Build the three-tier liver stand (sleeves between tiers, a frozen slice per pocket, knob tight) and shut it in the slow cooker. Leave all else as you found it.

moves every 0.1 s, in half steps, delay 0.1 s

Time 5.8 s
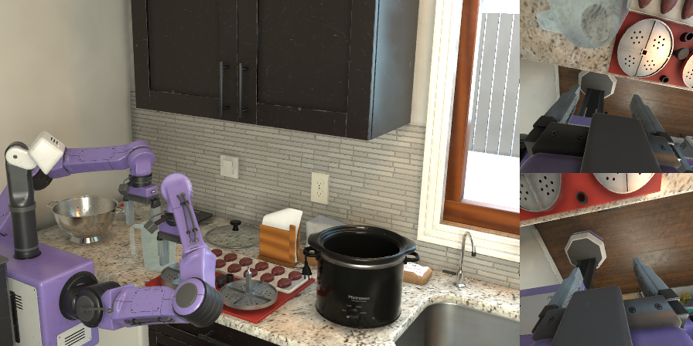C516 R444676635500600500583500444094e463664566 L409670698500600500583500444094e327630708

hold
R500496500 L500496500
R500488500e500488500 L500488500e500488500
R500476500e500476500 L500476500e500476500
R500462500e500462500 L500462500e500462502
R498450500e500450500 L498450500e500450500
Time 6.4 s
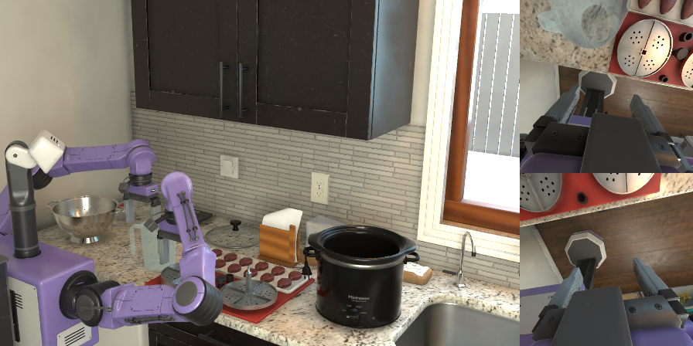C516 R444674635500600500583500444094e463661566 L409667698500600500583500444094e327627708

R498438500e498440500 L498438500e500442498
R498432500e498434500 L498432500e500438496
R500432500e498434500 L500432500e502438496
R500436500e500438500 L500436500e502440498
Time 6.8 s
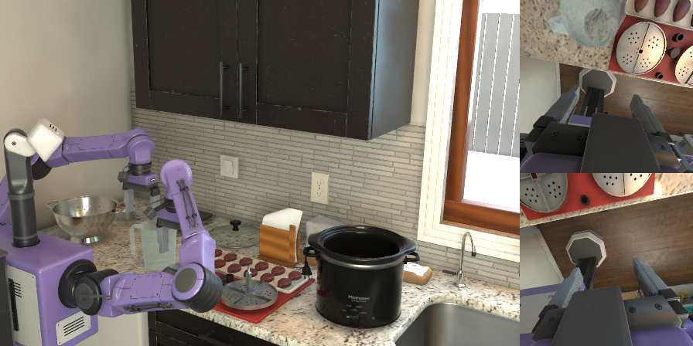C516 R444664635500600500583500444094e462651566 L409658698500600500583500444094e327618707

R500440500e500442500 L500440500e500442498
R500444500e500446500 L500444500e500444500
R500444500e500444500 L500444500e500444500
R500442500e500444500 L500442500e500442500
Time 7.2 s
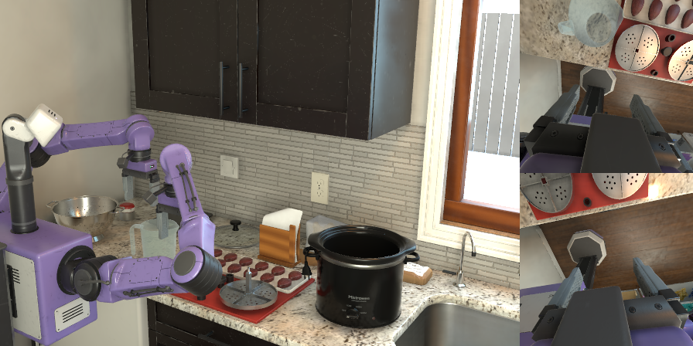C516 R444655635500600500583500444094e462642566 L409648698500600500583500444094e327609707

R500440500e500442500 L500442500e500442500
R500444500e500444500 L500444500e500442500
R500444500e500444498 L500444500e500444502
R500442500e500442500 L500442500e500442500
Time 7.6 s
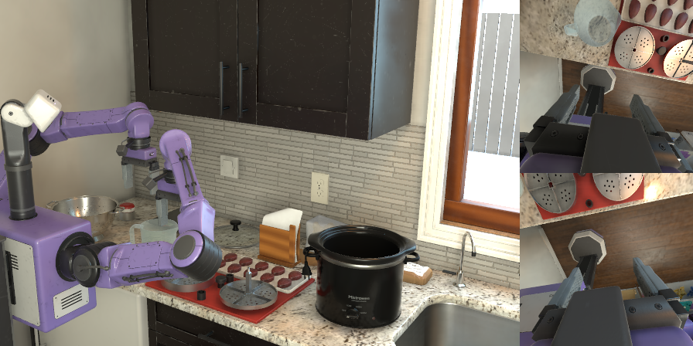C516 R444645635500600500583500444094e462633566 L409639698500600500583500444094e327600707

R500442500e500442500 L498442500e500442500
R498442500e500442500 L498442500e500442500
R498444500e500444500 L498444500e500444500
R498446500e500446500 L500446500e500444500
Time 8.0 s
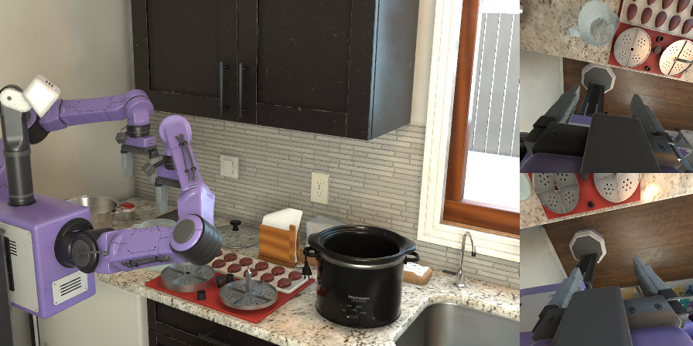C516 R444636635500600500583500444094e462624566 L409630698500600500583500444094e327590707

R500446500e500446500 L500446500e500444500
R500448500e502448498 L500448500e500446502
R500456500e502454498 L500456500e498448506
R500470500 L500470500e498462506
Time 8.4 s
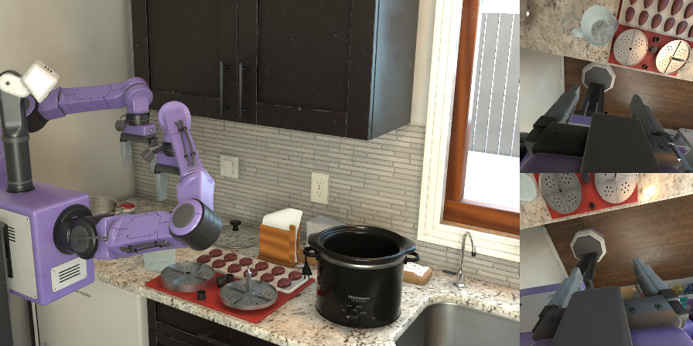C516 R444628635500600500583500444094e462616566 L409621698500600500583500444094e327582707

hold
R500494500
hold
hold
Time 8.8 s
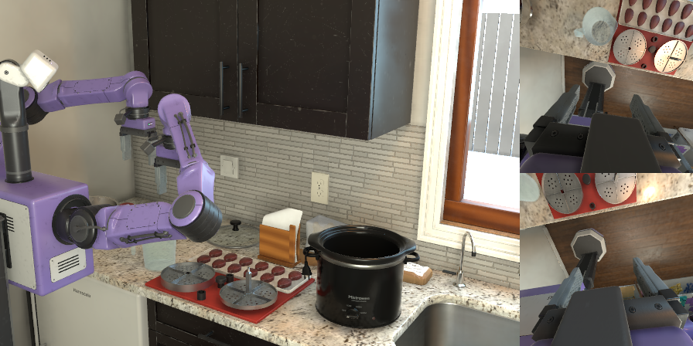C516 R444625635500600500583500444094e463614566 L409619698500600500583500444094e327579708

hold
hold
B500500497
B500500489
B500500478
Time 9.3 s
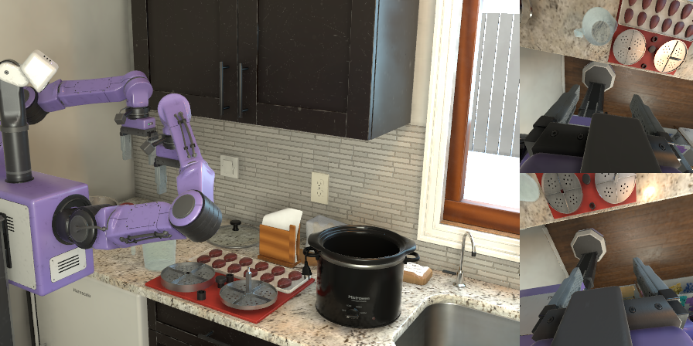C516 R444625634500600500582500443094e462613564 L410619698500600500582500443094e328579708

B500500467
L502498496 B500500457
B500500448
B500500441
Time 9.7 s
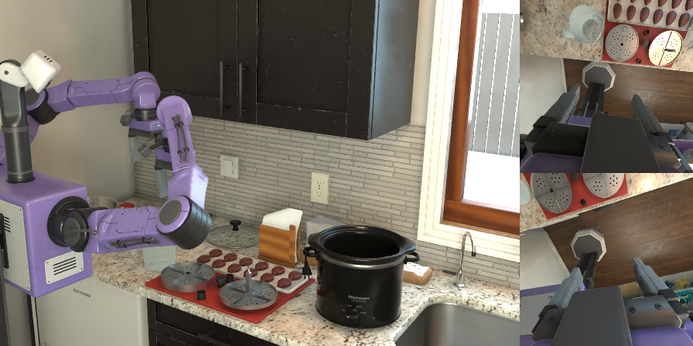C516 R445625622500600500575500434094e455613550 L419619689500600500575500434094e339579709

B500500434
L500500498 B500500428
B500500423
B500500419
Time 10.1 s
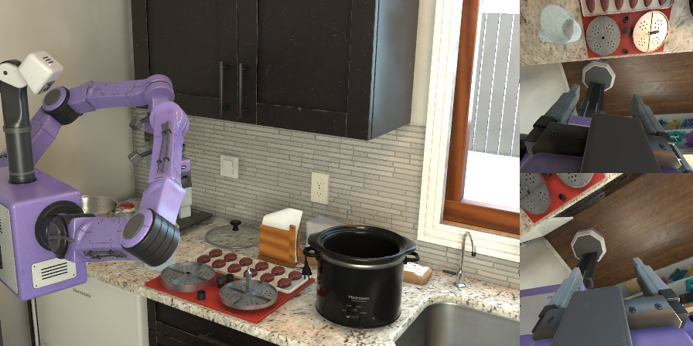C516 R444625600500600500560500420094e439613528 L432619671500600500560500420094e357579707

R498500498 B500500417
B500500416
B500500417
B500500418
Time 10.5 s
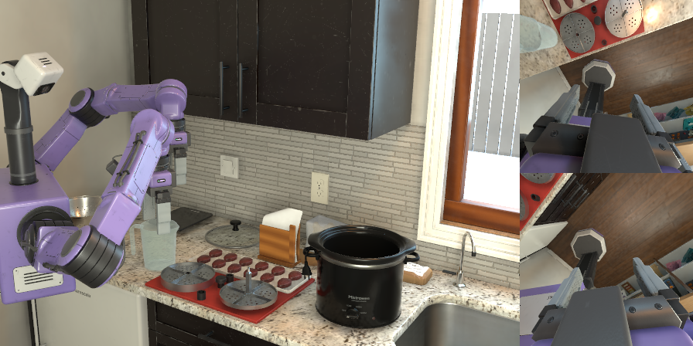C516 R436625575500600500539500408094e414614507 L442619646500600500539500408094e378579700

B500500422
B500500427
B500500433
B500500439
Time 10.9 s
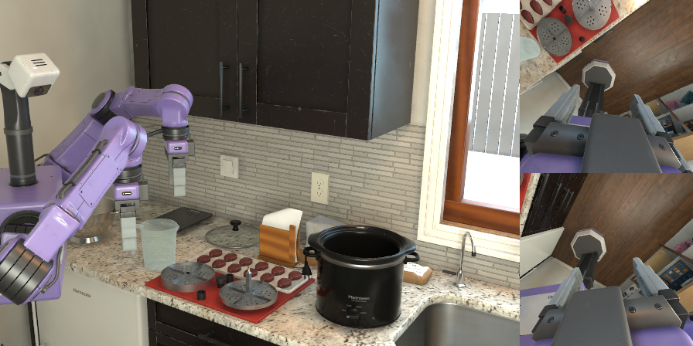C516 R425625555500600500518500402094e388614493 L445619624500600500518500402094e395579689

B500500447
B500500457
B500500466
L500500504 B500500476
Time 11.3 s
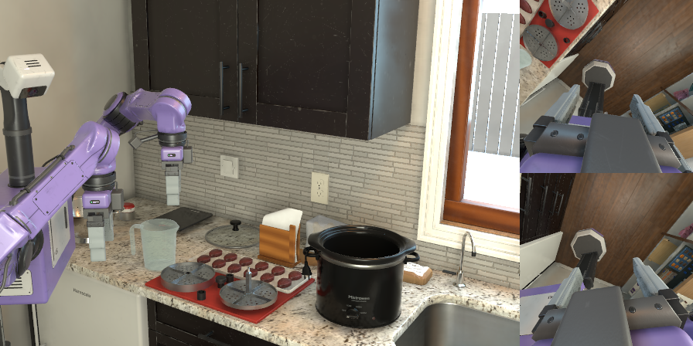C516 R415625544500600500505500400094e371614488 L445619610500600500505500400094e404579681

R502498502 B500500487
L500498506 B503500496
B513500500
B529500500
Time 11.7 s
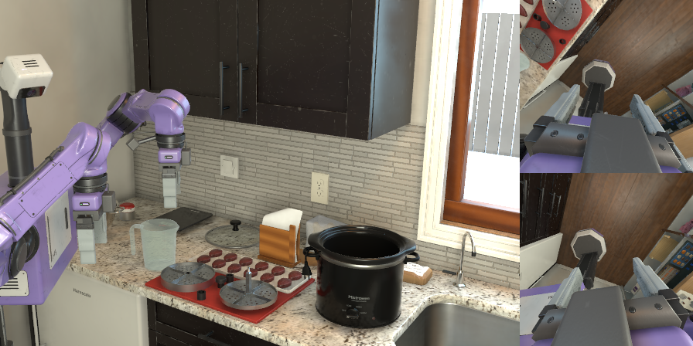C516 R414625543500600500503500400094e370613487 L446618608501600500503500400094e407579680

L510504501 B544500500
B554500500
B558500500
B558500500
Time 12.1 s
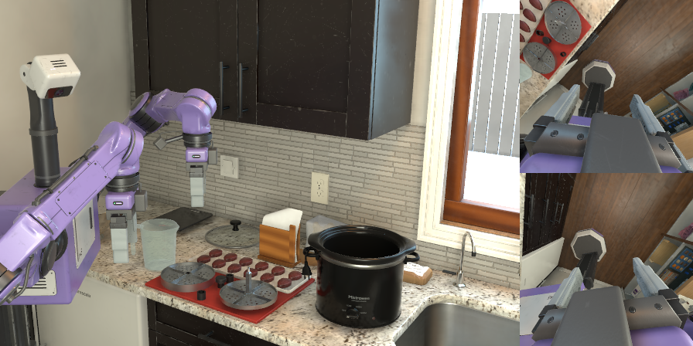C516 R437625543500600500503500400094e390613488 L468619608500600500503500400094e428579681

B551500500
B540500500
B525500500
B510500501
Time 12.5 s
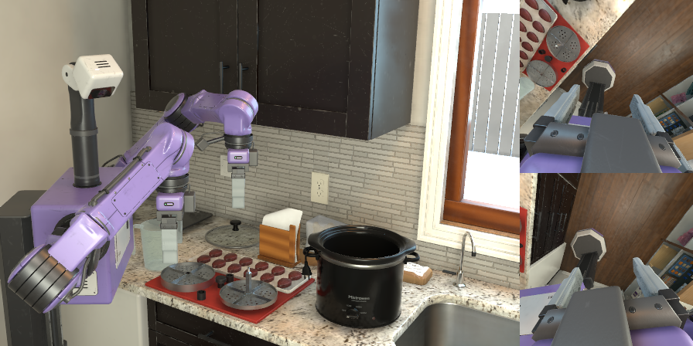C516 R455625544499600500503500400094e408613489 L486619609500600500503500400094e446579681

B501500506
B499500515
B499500525
B500500535
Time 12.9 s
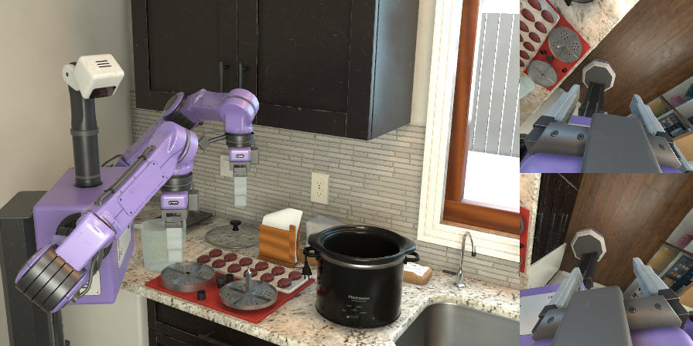C516 R455625545500600500505500400094e411613489 L484618611500600500505500400094e445579682

R510502505 B500500544
B500500552
L498498504 B500500559
B500500566
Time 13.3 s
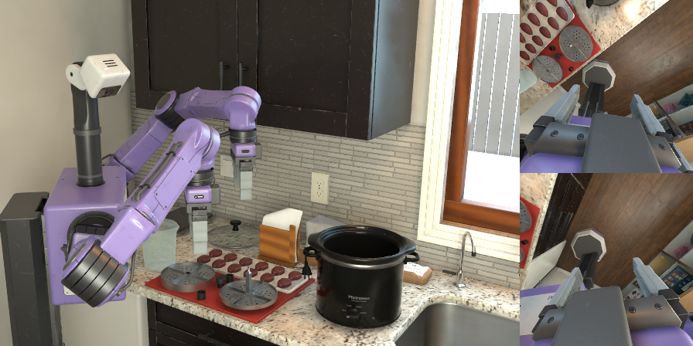C516 R467625559500600500521500402094e432613496 L486619628500600500521500402094e433579692

B500500572
B500500576
B500500580
B500500583
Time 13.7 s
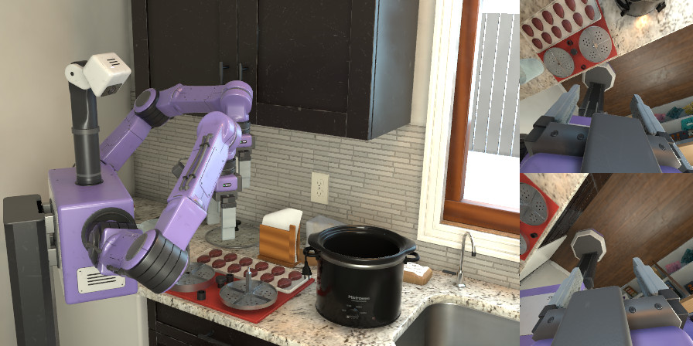C516 R478625579500600500542500409094e457613510 L481619651500600500542500409094e416579702

L498500502 B500500585
B500500585
B500500584
B500500582
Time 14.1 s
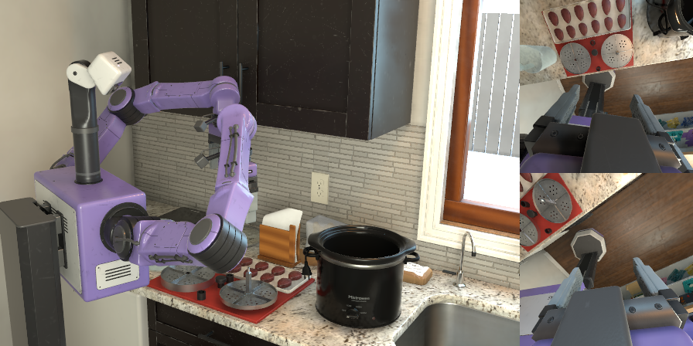C516 R485625604500600500563500422094e482613533 L470619675500600500563500422094e394579709

B500500579
B500500575
L500500498 B500500570
B500500564
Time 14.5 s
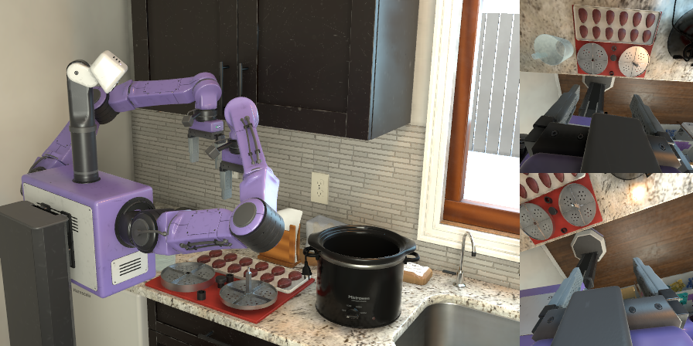C516 R486625628500600500578500438094e498613557 L456619694500600500578500438094e374579710

B500500557
B500500549
B500500540
L502498498 B500500531
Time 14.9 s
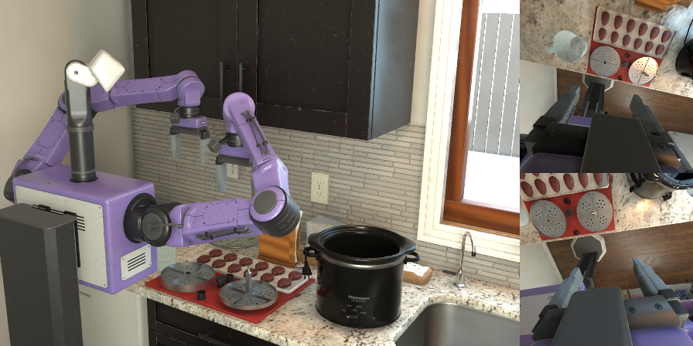C516 R483625644500600500587500450094e506613575 L444619704500600500587500450094e361579708

B500500522
B500500512
R500500496 L502500498
hold
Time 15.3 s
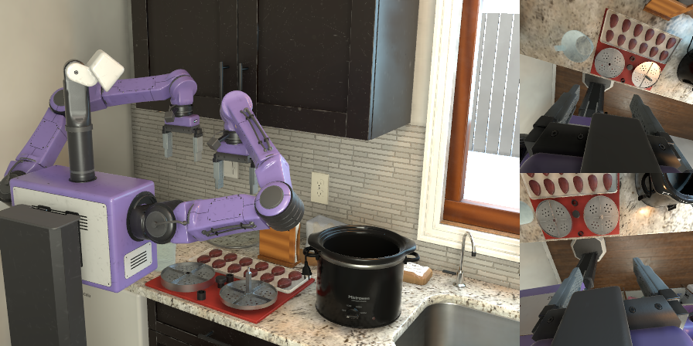C516 R482625648500600500589500454094e508613581 L440619707500600500589500454094e358579707

hold
hold
hold
hold
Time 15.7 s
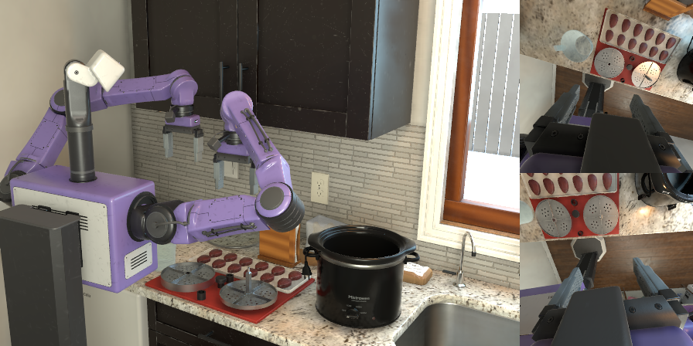C516 R482625647500600500589500454094e508613580 L441619706500600500589500454094e358579707

R496512506 L490502509500496500500
R493528510500502500500 L479504517500490500500
R483556523 L458508536500480500500
R472582534500504500460 L439512553500470500500
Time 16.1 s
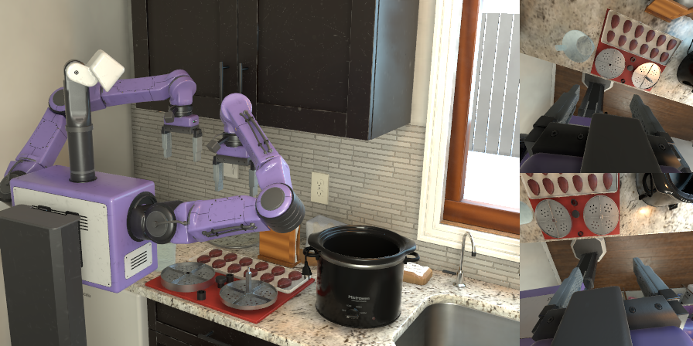C516 R481629649500600500588500453094e509615581 L438619708500600500591500458094e355579709

R462606544500506500460 L420516570500460500500
R455622550500506500460e513518525 L406518581500454500500
R451630551502506500480e512512531 L400520587500450500500
R448634549502506500500e514508537 L398520587500448500500
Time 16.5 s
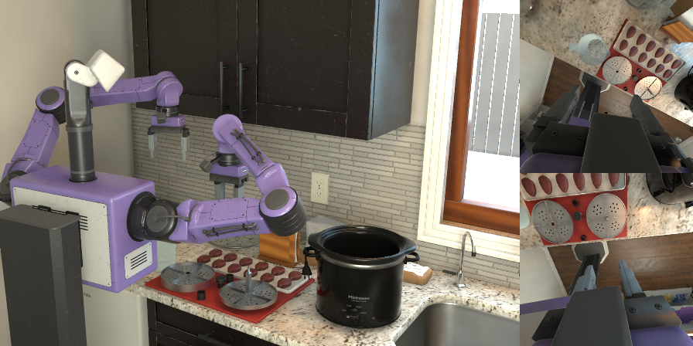C516 R475647656500600499587499450035e510617585 L425622720501600500598500480094e342580714

R448636545502506500500 L398520587500448502500
R448636543502508500500 L398520587500448502500
R448638541 L398522587500450502500
R448638539502508502500 L398522587500450500500
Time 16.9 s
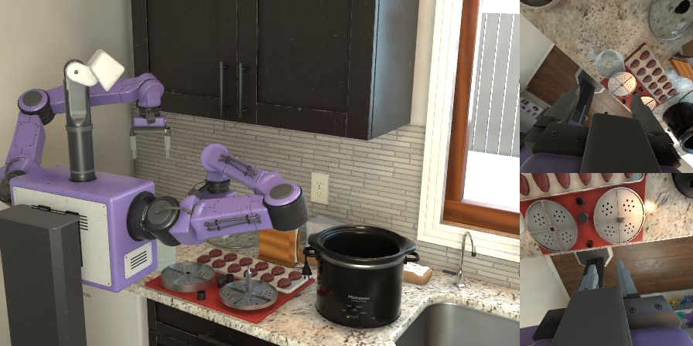C516 R467668663501600499585499447035e512616593 L409625734500600500600500508094e327583717

R448640533502506502500e508506586 L404520583500452500500
R449640525502508502500e508516586 L412518575500456500500
R455638516502506500500e506526586 L431514558500466502500
R463628512502506500500e506530576 L452510541500476502500
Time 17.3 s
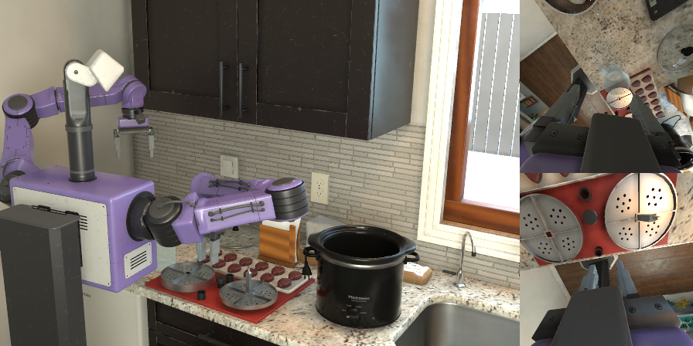C516 R459690668500600499583499444035e514618607 L394628746501600500595499532094e316587718

R474602507 L473504523500486502500
R484574503502504502500 L489502511
R492542500
hold
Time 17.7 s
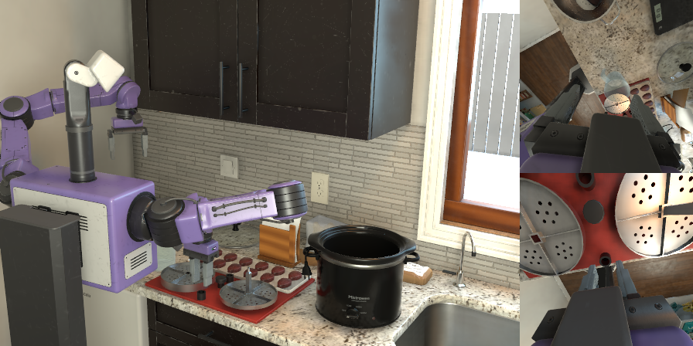C516 R455704669500600500581500442035e514621615 L391629749500600500592500538094e314588718

hold
hold
hold
R500506500
R500514500
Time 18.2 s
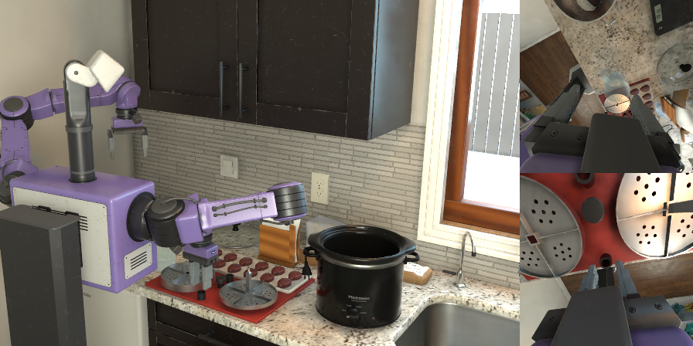C516 R455705668500600500581500442035e514622615 L391629749500600500592500538094e314588718

R500528500
R500538502500500498500
R500538502
R500532500
